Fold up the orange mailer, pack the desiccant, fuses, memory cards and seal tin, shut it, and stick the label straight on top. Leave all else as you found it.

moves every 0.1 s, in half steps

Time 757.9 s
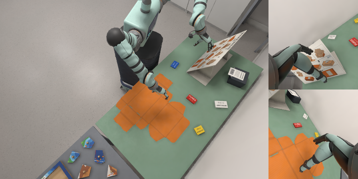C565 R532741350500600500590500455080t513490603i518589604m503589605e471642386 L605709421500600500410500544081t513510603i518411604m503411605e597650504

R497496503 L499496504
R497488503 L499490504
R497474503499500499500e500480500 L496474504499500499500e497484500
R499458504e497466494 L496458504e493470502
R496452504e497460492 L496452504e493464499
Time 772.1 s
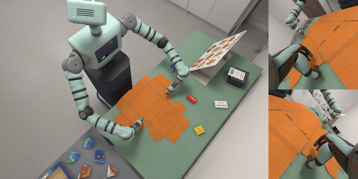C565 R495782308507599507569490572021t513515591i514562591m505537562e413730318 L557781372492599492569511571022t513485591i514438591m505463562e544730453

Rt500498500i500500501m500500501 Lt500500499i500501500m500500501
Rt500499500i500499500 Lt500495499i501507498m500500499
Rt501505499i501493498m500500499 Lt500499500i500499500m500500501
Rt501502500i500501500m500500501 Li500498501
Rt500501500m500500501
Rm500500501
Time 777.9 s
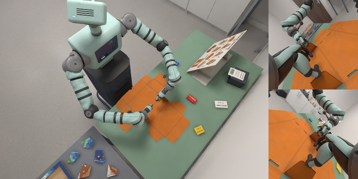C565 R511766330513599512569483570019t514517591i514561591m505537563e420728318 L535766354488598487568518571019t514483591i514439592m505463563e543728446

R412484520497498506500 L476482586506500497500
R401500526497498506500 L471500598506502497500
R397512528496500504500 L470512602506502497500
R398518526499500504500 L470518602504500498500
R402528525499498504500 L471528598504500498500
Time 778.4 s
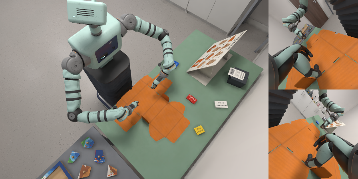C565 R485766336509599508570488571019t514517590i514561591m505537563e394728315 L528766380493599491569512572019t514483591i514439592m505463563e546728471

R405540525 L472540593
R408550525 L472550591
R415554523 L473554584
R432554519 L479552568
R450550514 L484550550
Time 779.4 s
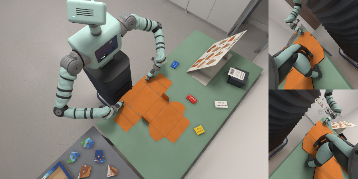C565 R459787344508599508569489571019t514517590i514561591m505537563e370734324 L519787405493599492569511571019t514483590i514439592m505463563e535733495

R506498508t500500501 L493500493
R506496508t499501500 L493498493t500498500
R506494508t499502500 L493496496
R505490507t499504499 L493490496t500496499
R505484507 L493484496
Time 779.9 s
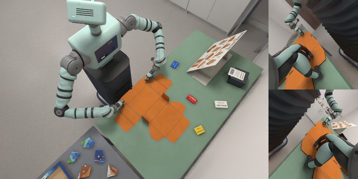C565 R460786345507599507569490571022t514514592i514561591m505537563e371734324 L518787405493599492569510572022t514486592i514439592m505463563e536733494

R505474507504500496500t499506498 L493474496496500504500t500494498
R505468507508500494500t499507497 L493468496493500507500t500493497
R506464511511500491500t499508497 L490462491489500509500t500492497
R512460516513500485500t499509496 L485460487485500514500t500491497
R518460522516500485500 L479460481482502516500t499490497e489514501
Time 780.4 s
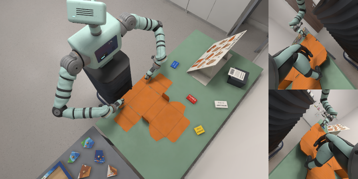C565 R461778346514598514568480570023t513513591i514561591m505537563e369731323 L517778403487598485568520571023t514487591i514439592m505463563e536731496

R523466526518500484500t500510497 L475466477482502516500t499489497
R528472531518500484500t501510497 L470474470485500516500t500490497
R534480536515500486500 L466480464487500515500t501491498
R540490539511500491500 L461490457491500510500
R542496543t502501501e539534511 L457498455t501499502
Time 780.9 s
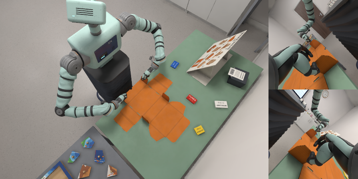C565 R469770354526593526565463566010t513526586i514561591m505537563e373736325 L509770395475593474565536567010t513474586i514439592m505463563e534736493

R541506545t501497503e542534513 L457506458t501503503
R538514542500500500500t501495503 L460512461t500504503
R532524537494500503500t500494504 L463524466504500496500t500505502
R526534531490500508500t500494503 L467534473508500491500t500505502
R518538522489500509500t500495503 L481538483509500490500t500505502
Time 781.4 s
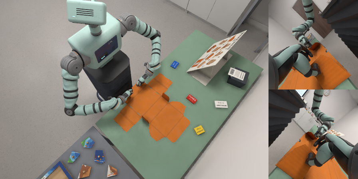C565 R479776364523594524566467568016t514520590i514561591m505537563e384743328 L499776385477595477566533568016t514479590i514439592m505463563e532743481

R509536514490500508500 L490538491508500491500t500504502
R503530506492500506500t500497501 L496530496507500493500t500504501
R497524500495500506500t499498500 L499522501505500494500
R497512500496500504500 L499512504
L499502501501500499500
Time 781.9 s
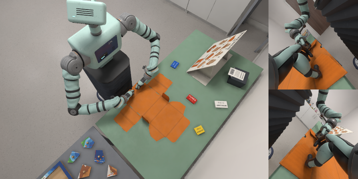C565 R480784366517597518568475569019t514517591i514561591m505537563e388745329 L498784384483597482568525569019t513483591i514439592m505463563e531745478

hold
Rt500499501
R500496500 L499498501
R499482501500500500500t500500501 L499482501501500499500t501501501
R500464503499500501500 L499464501503500497500
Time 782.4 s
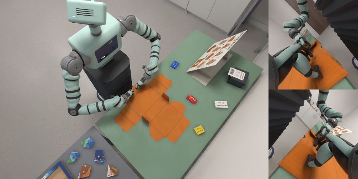C565 R480782366516597517568477570020t514517591i514561591m505537563e388744328 L498782384484597484568523570020t514484591i514439592m505463563e532744477

R500452500496500502500 L500452500503500497500
R498448496496500504500 L501448501503500497500t500499500e519480491
R497442489496500504500t500501499 L510442504503500497500e522474493
R493440478497500503500 L523440507503500497500t500499499
R487448458497500503500 L542448513504500496500
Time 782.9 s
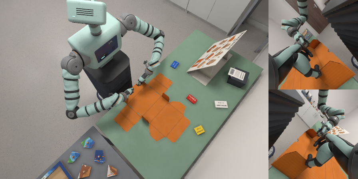C565 R479767361513598513569482570019t514517591i514561591m505537563e390736320 L502767385488598486568518571019t514483591i514439592m505463563e539736476

R480460439496500504500e482460473 L562460521506500497500
R475478418495500506500e473462479 L581478530506500497500
R470496405495498506500 L592494535505500494500
R468508404496498504500 L594506536505500494500
R467516405496500504500 L594516536504500496500
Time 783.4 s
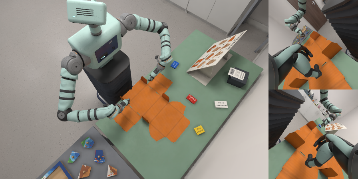C565 R472765337508599509569488571019t514518591i514561591m505537563e382725315 L526765393492599491569512571019t514483590i514439592m505463563e545725484

R467530408 L591532536
R467544414 L585544537501500499500
R468552420 L581552536
R469556424 L575556533501500499500
R474556439 L561556528
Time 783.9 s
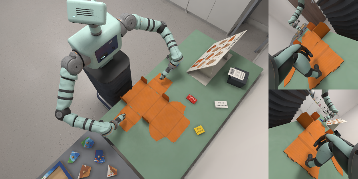C565 R463778314508599509569488571019t514518591i514561591m505537563e378726316 L549778403492599492569512571019t514483590i514439592m505463563e544726487

R481552456 L544552520
R490542478 L520542510
R498530496 L503530503
R505514507 L493514496
R508502512497500500500 L488502492
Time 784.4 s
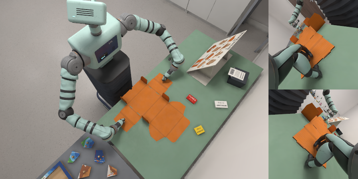C565 R462787310508599508569489571019t514518590i514561591m505537563e381730318 L553787404493599492569511571019t514483590i514439592m505463563e542730484

R508500512 L488500492
R506498508 L493498493t499499501
R505496507 L494496495
R505494507 L494494495t499498500
R503490506 L494490495
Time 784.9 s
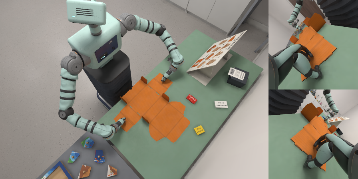C565 R463787311507599507569490571021t514515592i514561591m505537563e381730318 L552786403493599493569510571021t514485592i514439592m505463563e542730484

R503484506t500503499 L494484497t499496499
R503472506503500497500t500504498 L494472497496500504500
R505464507507500493500 L491464495492500506500t499495498
R508458512512500489500t499506498 L487458491488500511500t499494498
R514454518515500486500 L484456485485500514500t500493497
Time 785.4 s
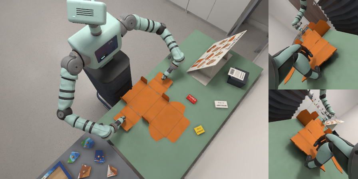C565 R464778312513598513569482571022t514514591i514561591m505537563e380728317 L551778401488598486568519571022t513486592i514439592m505463563e543728486

R520458523518500484500t499507497 L479458481484502515500t500492497
R524462527518500484500 L475462474484502518500t500491497
R527472530516500485500t500508498 L470470470484500518500
R528480528515500486500 L472480472487500515500t501493499
R519490520511500491500t500505500 L482492481492500509500
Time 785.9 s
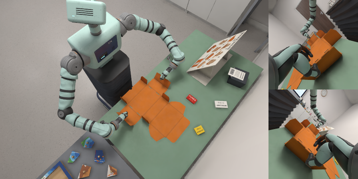C565 R470769318525594525565465567016t514520588i514561591m505537563e380730318 L545769395476594474565535567016t513479588i514439592m505463563e542730485

L491498492
Rt500500502 Lt501500502
Rt500498503 Lt500502503
Rt500496503 Lt501503503
Rt500495504 Lt501504503
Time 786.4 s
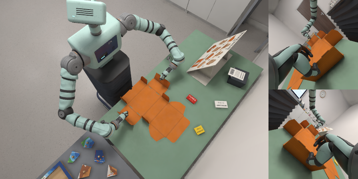C565 R471769319526593527565462566014t514522588i514561591m505537563e380731319 L544769394475593473565537567014t513478588i514439592m505463563e542730485

Rt500495504 Lt501505503
Rt500495504
Rt499494504 Lt501505504
hold
Rt500495503 Lt501504504
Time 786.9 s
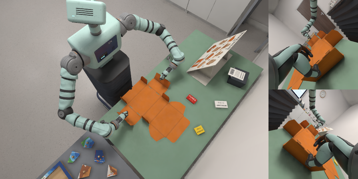C565 R471768319526593526565463566018t514519590i514561591m505537563e380730318 L544768394475593473565537567017t513481590i514439592m505463563e542730485

Rt500495503 Lt500501501
Lt501502502i500497504m500500503
Lt502510511i500488511m499499517
Lt501518515i501478513m498481535
Rt500498503 Lt500526513i503476507m498454538
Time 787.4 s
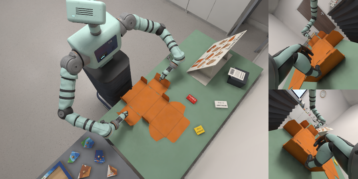C565 R471768319526593526565463566020t513516591i514561591m505537563e380730318 L545766395475593473565537567033t514485598i514421605m504457588e542729485

Lt500526509i504485502m499454526
Rt501499503 Lt499518502i504494499m500466509
Lt501503500i502498500m500482500
Rt500500503 Lt499498500
hold
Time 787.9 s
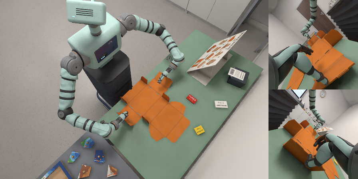C565 R471768319526593526565463566019t514517591i514561591m505537563e380730318 L544769394475593474565536567081t513516601i518411604m503411605e542730484

Rt499501500 Lt499494502
Rt500500501i500502504m500500502 Lt499493502
Rt501492509i500510511m499503516 Lt500493502
Rt500482514i501521513m498521535 Lt499492502
Rt498473513i503523508m498541539 Lt499491502
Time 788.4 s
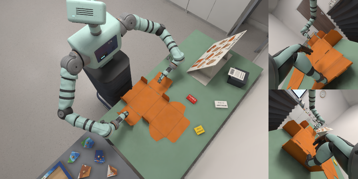C565 R471767319527593526565463566032t514515597i514577604m504544588e380730318 L544769395475593473565536567081t512513602i518411604m503411605e542730485

Rt498473509i504515503m499549527 Lt500491502
R505524507503498500500m500532509 Lt501491503
Rt502498501i502503500m500519501 Lt501490503
R502500504t500503501m500508499 Lt501490503
Rt500505502 Lt500489503
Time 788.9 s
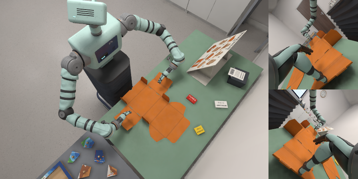C565 R471770319526593526565463567080t513484601i518588605m503589605e381731318 L544769394475593474565536567081t513511603i518411604m503411605e542730485

R496498502500500500500i500497500m500498499 L494498503t500489503i500502501m500503500
R484498488492500509500i500492501m500491500 L511498515508500491500t500494502i500508501m500509500
R473494476482500516500i500488500m500488500 L525496526519500482500t501496501i500512501m500513500
R486468495478500518500m500487500 L513466504522500482500t500501499i500512500m500513500
R506438529478500515500t500501500m500488500 L491436468522500485500i500511500m500513501
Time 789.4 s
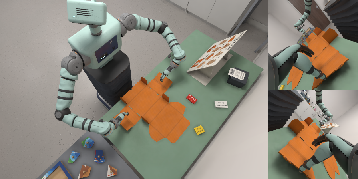C565 R468765317515598513568480570073t513489603i518575606m503576605e379724315 L547765396486598486568519571068t513505605i518424605m503424605e545724485

R509448565479500502500i500495499m500488500 L490448434517500493500t500502500i500511500m500512501
R502476591481500491500i500490500m500489500 L498476409511502502500t500500501m500508500
R497494602482500484500t500509502i500496500m501500500 L503492398509500508500t500489501i500503500m500500499
R497500605484500482500t500520503i500492500m500499500 L503498395509500508500t500498500i500501500m500502500
R496500606485500481500t500508501i500497500m500497500e486542528 L504500394509500508500t500495499i500504500m500504500
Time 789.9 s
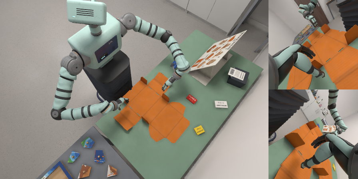C565 R469761342524597495567487573053t513501605i518566605m504568605e373723317 L547760370482598499568514572055t512500605i518433605m503433605e549720458

R495500604485500481500t500508500i500495500e492552533 L505500399508500510500t500494499m500505500
R496498567491500486500t500506499i500498500e497536524 L501498436t500490500
Rt500508499m500499500e500512508 L498498479500498500500t500489500
R500498506500498500500t500510500 Lt500489500
R500498503t500505500i500495500m500498500 Lt501490499i500508498m500504499
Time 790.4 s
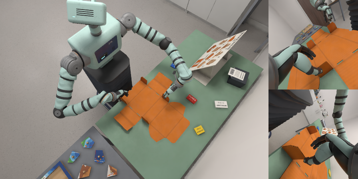C565 R469761353531594489566487574041t513510605i518563605m504563605e372731321 L547761359478598502567514573040t513490605i517436605m503437605e546718440

Rt501516498i500488498m500494499 Lt500499500i500501500m501500500
Rt500503500i500501500m500501500 Lt500499500m500500501
Ri500504500m500502500 L499496501t499500500i500496501m500498501
Lt500498500
hold
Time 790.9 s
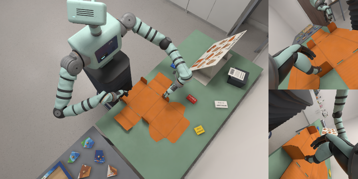C565 R469761353531594489566487574034t513516605i518563605m503563605e372730321 L548761359478598501567514573035t513485605i518437605m503437606e546718440

Lt500499500
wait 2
R499516499497500497500t500506500i500496500m500495500 L499514501501500501500t500495500i500506500m500506500
R500532497493500493500 L499530499503500503500
R497536497493500493500i500496500 L497536497504500504500t500495500i500506500m500506500
R497534497493500493500t500505500i500496500m500495500 L499534499t500495500i500506500m500506500
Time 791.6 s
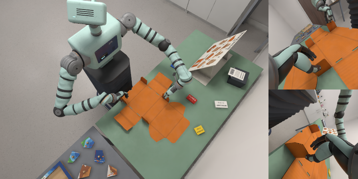C565 R469767352534593486565487575026t513521605i518559605m504559605e370734324 L547766358476597503567514573025t513480605i517443606m503442606e544720437

R499520499t500505500i500496500m500495500 L499520501501498501500t500496500i500506500m500506500
R499506501i500496500 L499508501t500496500i500506500m500506500
R499502501t499504500i500495500m500495500 L500502503t500496500i500506500m500506500
R499502501t499505500i500495500m500495500 L500500503t500495500i500506500m500506500
R500502503t500505500i500495500m500495500 L499502501t500495500i500506500m500506500
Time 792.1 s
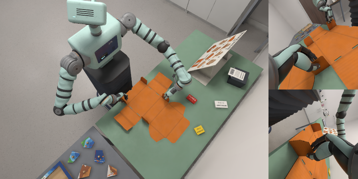C565 R469770352536592484565487575013t513526605i518553605m504552605e368735326 L548770358475597504566514574011t513474605i517451606m503451606e543721435

R500502503t500505500i500495500m500495500 L497502503t500495500i500507500m500506500
Rt500505500i500495500m500495500 Lt500495500i500506499m500506499
Rt500505500i500495500m500495500 Lt500495500
Rt500506500i500495500m500495500 Lt500497499m500501499
Rt500501500i500495500m500497500 Lt501488496i499508497m500504498
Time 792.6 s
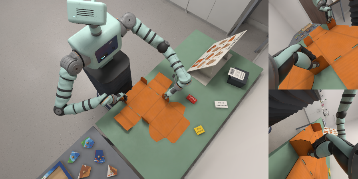C565 R469771352536592484565487575001t513532605i518546606m503546606e368736327 L547771358475597504566514574000t513470605i518457605m503457606e543721435

Rt501508497i500496498m500498498 Lt503477489i499515493m501508495
Rt502519491i499490494m500494496 Lt504470484i498520489m501511494
Rt504530484i498484491m501491494 Lt504472485
R503498500506500505500t504530484i498482491m501490495 L494496503495500493500i499520489
R510498492515500513500t504528485i498482491 L485496508485500484500
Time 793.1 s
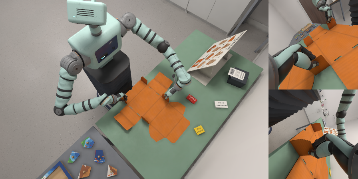C565 R469771352535593486565487575000t513535604i519545605m504545605e369735326 L547771358478597503567513573000t513467604i518458605m503458605e543722437

R515496489521498522500e541486472 L482494514479500478500
R516496488523498526500 L482494516478500477500
R519498485523500526500m499489494 L482492516476500476500
R518498484524502524500 L480494517476502476500
R516498485521502522500 L481494515478502480500
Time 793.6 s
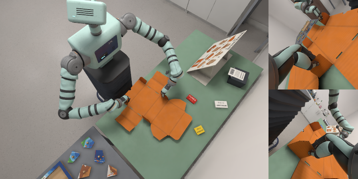C565 R473771349513599507568486572000t512535604i518544605m501546605e381731318 L543770361500598482570513570000t514468604i518458605m503459605e545727454

R512498489516500518500 L484494512482500484500
R510498492515500513500 L485496511485500487500
R510498492515500513500 L488498511485502487500
R515500489515500516500i498484491m504487493 L484500512484502485500
R520502483518502519500 L481500515481500480500t501472485
